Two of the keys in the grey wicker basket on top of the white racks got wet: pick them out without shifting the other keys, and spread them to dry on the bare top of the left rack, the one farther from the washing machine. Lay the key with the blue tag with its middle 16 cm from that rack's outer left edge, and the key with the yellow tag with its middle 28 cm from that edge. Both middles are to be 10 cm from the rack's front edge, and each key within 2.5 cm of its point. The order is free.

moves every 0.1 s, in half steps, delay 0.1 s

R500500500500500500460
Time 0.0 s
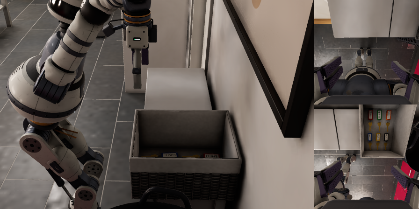C533 R485611458500600500498500400120e452584509 L472617546500600499498499400120e459587607

R505508495500500500460
R512520488500500500460
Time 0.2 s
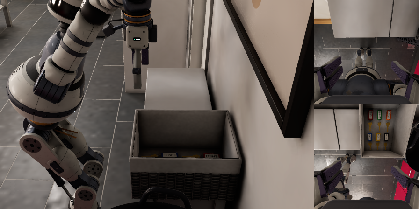C533 R485611458500600500498500400120e453584509 L472617546500600499498499400120e459587607

R525542476
R537564464500498500500
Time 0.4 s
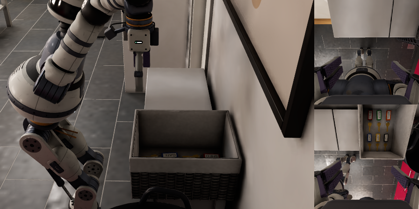C533 R486613458500600500498500400120e453584509 L472617546500600499498499400120e459587607

R549582454
R554592449
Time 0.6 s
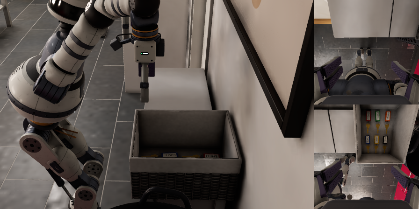C533 R491621453499600500499500400120e456586507 L472617546500600499498499400120e459587607

R555596447498498498500e545538466
R554598449498496498460e546544464
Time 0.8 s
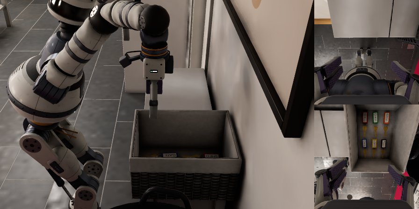C533 R496630448499600501499501400098e460589503 L472617546500600499498499400120e459587607

R547602456498496498460e542544469
R537608464498498498470
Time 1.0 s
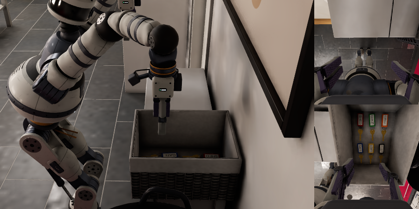C533 R502640443499600501500501400065e464593499 L472617546500600499498499400120e459587607

R523598476
R512584488
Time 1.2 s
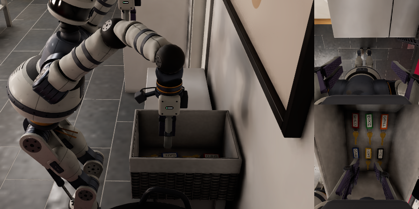C533 R505651440499600501501501400039e468597496 L472617546500600499498499400120e459587607

R505552497
R502524500
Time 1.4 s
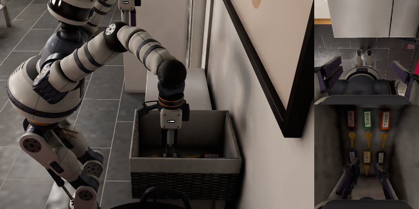C533 R506658439500600500501500400039e470600496 L472617546500600499498499400120e459587607

hold
hold
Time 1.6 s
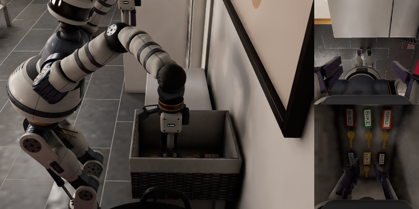C533 R506660439500600500501500400039e471601496 L472617546500600499498499400120e459587607

hold
hold
R500500500
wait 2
R500512500
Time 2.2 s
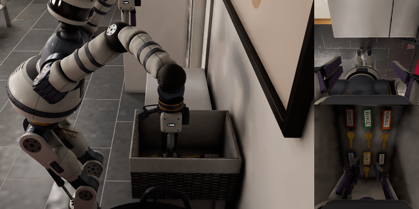C533 R506660439500600500501500400039e471601497 L472617546500600499498499400120e459587607

R502526498
R502544498e514520503
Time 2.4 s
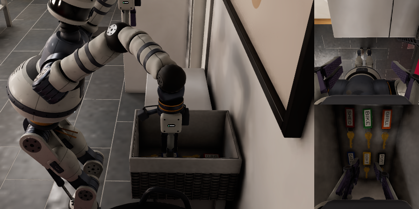C533 R506661439500600500501500400039e471601497 L472617546500600499498499400120e459587607

R502550498
R502550500
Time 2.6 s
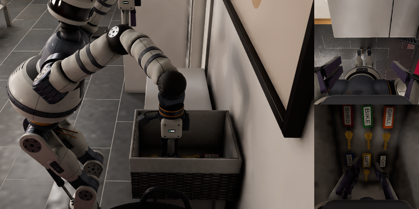C533 R506666439500600500501500400039e472602497 L472617546500600499498499400120e459587607

R502538500500502500500
R500528500
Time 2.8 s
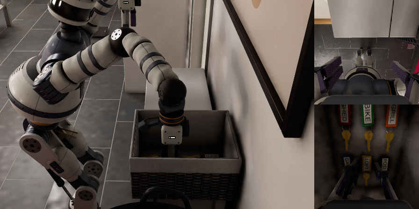C533 R507670439500600500501500400039e473605497 L472617546500600499498499400120e459587607

R500516500
R500506500
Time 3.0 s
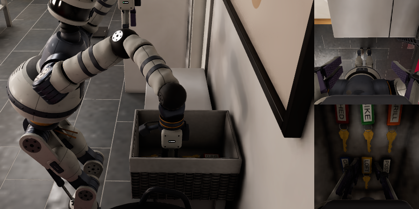C533 R507673439500600500500500400039e474606497 L472617546500600499498499400120e459587607

hold
hold
R500500500500500500461
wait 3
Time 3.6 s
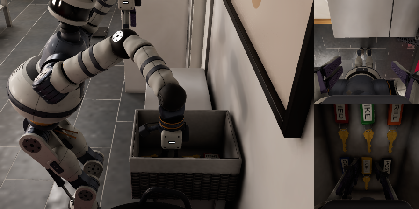C533 R507673439500600500500500400039e474606497 L472617546500600499498499400120e459587607

hold
hold
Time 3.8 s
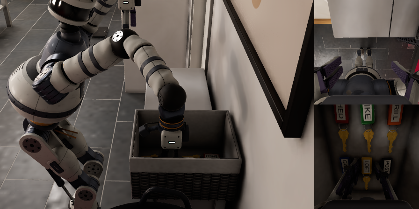C533 R507673439500600500500500400034e474606497 L472617546500600499498499400120e459587607

hold
hold
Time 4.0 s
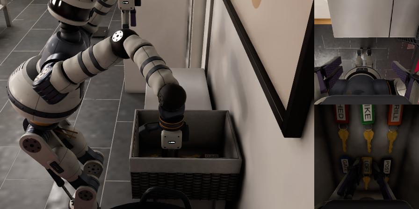C533 R507673439500600500500500400027e474606497 L472617546500600499498499400120e459587607

R500494500
R500480500
R502462498
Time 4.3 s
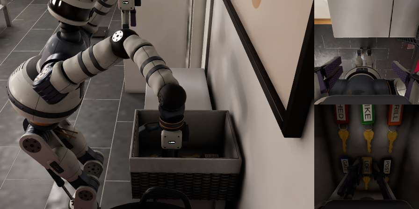C533 R507673439500600500500500400027e474606497 L472617546500600499498499400120e459587607

R506446499
R506446499
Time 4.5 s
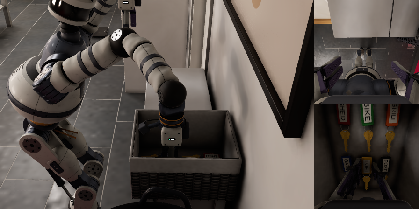C533 R507670439500600500500500400027e473604497 L472617546500600499498499400120e459587607

R506456501e494492497
R502472500
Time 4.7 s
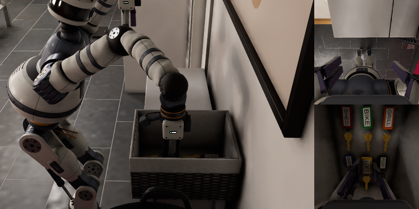C533 R507664439500600500500500400027e472603496 L472617546500600499498499400120e459587607

hold
hold
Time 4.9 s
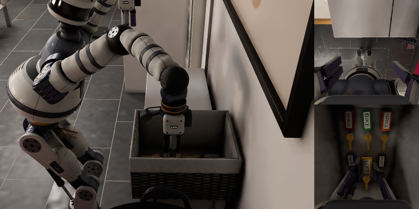C533 R508661439500600500500500400027e472602496 L472617546500600499498499400120e459587607

hold
hold
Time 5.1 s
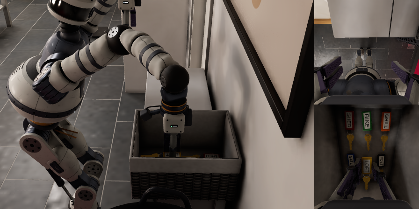C533 R508660439500600500500500400027e472602496 L472617546500600499498499400120e459587607

R502482502 L500500510
R503460507 L499500524
R504428513 L502500543
